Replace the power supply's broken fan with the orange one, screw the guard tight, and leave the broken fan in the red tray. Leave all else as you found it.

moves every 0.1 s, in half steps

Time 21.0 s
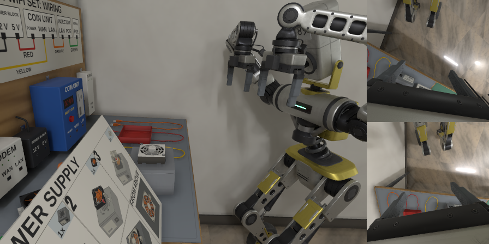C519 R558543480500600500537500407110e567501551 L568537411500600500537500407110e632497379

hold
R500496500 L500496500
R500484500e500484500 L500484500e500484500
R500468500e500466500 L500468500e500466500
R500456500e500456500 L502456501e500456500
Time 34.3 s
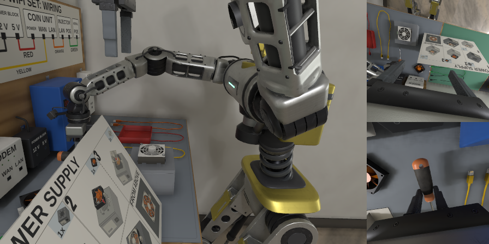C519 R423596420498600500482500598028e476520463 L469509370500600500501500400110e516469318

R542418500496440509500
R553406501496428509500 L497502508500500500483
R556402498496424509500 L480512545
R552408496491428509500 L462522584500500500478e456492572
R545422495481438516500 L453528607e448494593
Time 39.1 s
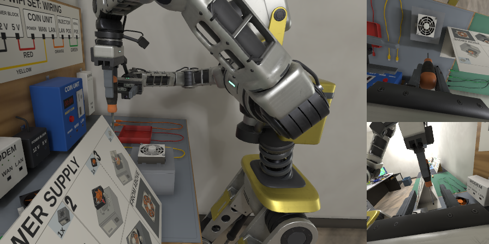C519 R453543427501507400400500499059e511544522 L454540405500600500501500400029e496477346

R499498529
hold
hold
hold
R493512527527506500500 L531498529500508500500
R486522557556512498500 L564496558500514500500
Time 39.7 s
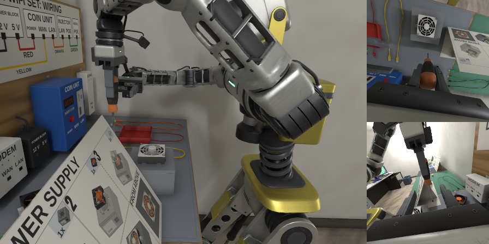C519 R453544430500514401400500500059e513541524 L456540406500600500499500400029e496476347

R485524576568516497500 L579496571499518502500
R482526576570516496500 L571498566500516503500e520482537
R481526575569516493500 L547508544502512501500e515488528
R483526579567516492500 L525516523
R485524580567516489500 L510524507500502500500
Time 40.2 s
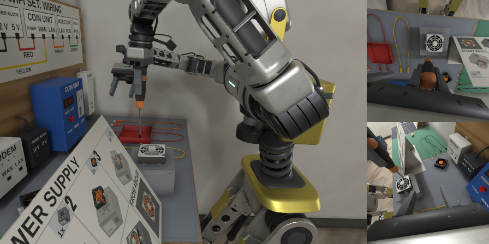C519 R448551450489569428401500515059e515527527 L471541420498600500487500401029e500473355

R483520582568516487500 L502526501
R486518581568516485500e469456478 L500516500
R488518582569516483500e464458472
R489514583567514482500 L500498500
R492512576561514480500
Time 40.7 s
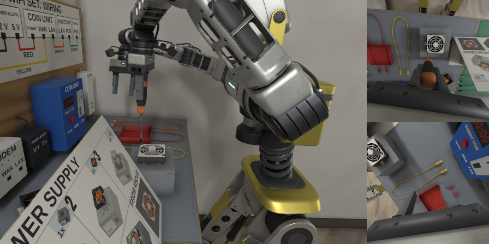C519 R445555472494598483405500530059e506517521 L471544421498600500487500401029e499475355

R496508546539508486500
R498504516
hold
hold
hold
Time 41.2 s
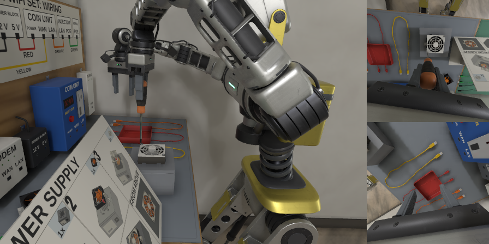C519 R444556479500600500406500533059e503515518 L471544421498600500487500401029e499475355

R501500498500500500500
L500502500
L500506503
L500510503
L500510503
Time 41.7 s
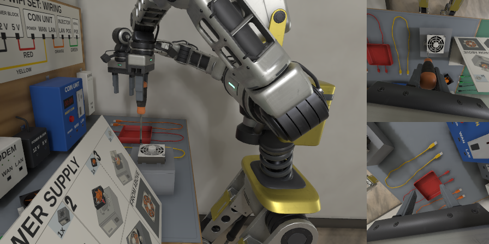C519 R444556478500600500406500533059e503515518 L471545421498600500487499401029e499475356

L502512501500474500500e504490508
L502512501501428498500e517480517
L502512501501392498500e527476524
L502512501500378500500e532478528
L502512501502378501500e532478531
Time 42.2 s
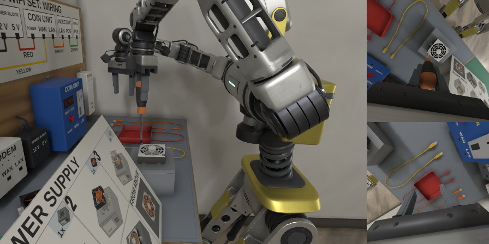C519 R444556478500600500406500533059e503515518 L472545421499600498561499421029e504470360

L502512501502378501500e522486521
L500512500502378501500e509496509
L500512500502376501500e497502500
L500512500502376501500e495504497
L500512500502378501500e497502500
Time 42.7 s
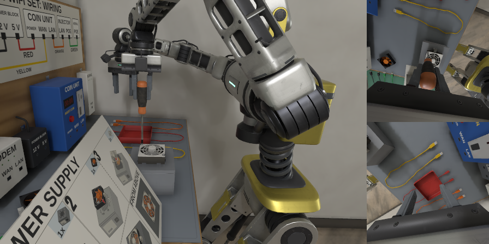C519 R444556478500600500406500533059e503515518 L472545421501600498598499519029e507468363

L500512500500378503500e499500502
L499512502500378503500e500500503
L499512502499378502500e497502500
L499512502499376502500e498502499
L500512500499376502500e502500501
